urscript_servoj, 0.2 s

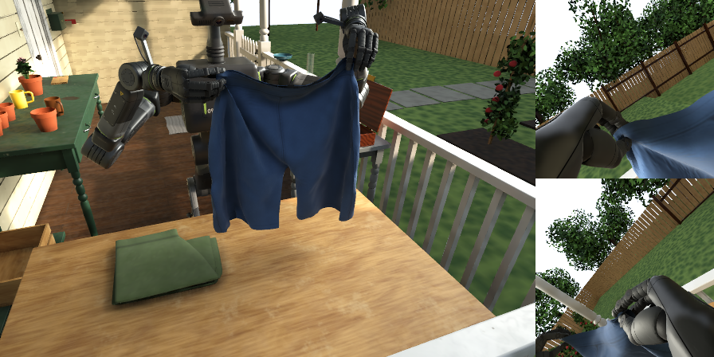R joints 65 37 -24 109 71 -53 96, 512 -90 562, 10 99 0, 99 -10 0, 0, tips 16 52 120, 28 55 125, 3 57 125, -13 51 122, -28 52 109. L joints 83 44 -24 97 65 -81 22, 544 245 565, 50 -31 -81, -79 21 -57, 0, tips 15 -48 121, 23 -58 127, 5 -58 125, -13 -50 122, -28 -52 109. Torso joints 331. Base. Camera 1336 -247 756, -82 28 -50, 32 95 0
servoj([1.1302, 0.6483, -0.4106, 1.9050, 1.2423, -0.9173, 1.6718]) # right
rq_move(255) # right
set_thumb([0.016, 0.052, 0.120]) # right
set_index([0.028, 0.055, 0.125]) # right
set_middle([0.003, 0.057, 0.125]) # right
set_ring([-0.013, 0.051, 0.122]) # right
set_little([-0.028, 0.052, 0.109]) # right
servoj([1.4553, 0.7601, -0.4205, 1.6951, 1.1311, -1.4193, 0.3808]) # left
rq_move(255) # left
set_thumb([0.015, -0.048, 0.121]) # left
set_index([0.023, -0.058, 0.127]) # left
set_middle([0.005, -0.058, 0.125]) # left
set_ring([-0.013, -0.050, 0.122]) # left
set_little([-0.028, -0.052, 0.109]) # left
set_torso([0.331])
set_base([0.000, 0.000, 0.0000])

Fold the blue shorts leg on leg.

set_thumb([0.021, 0.076, 0.104]) # right
set_index([0.019, 0.036, 0.116]) # right
set_middle([0.005, 0.046, 0.120]) # right
set_ring([-0.013, 0.051, 0.121]) # right
servoj([1.4556, 0.7602, -0.4199, 1.6951, 1.1319, -1.4194, 0.3804]) # left
set_thumb([0.020, -0.076, 0.104]) # left
set_index([0.019, -0.033, 0.115]) # left
set_middle([0.005, -0.047, 0.120]) # left
set_little([-0.027, -0.052, 0.109]) # left
set_base([0.000, 0.000, -0.0001])
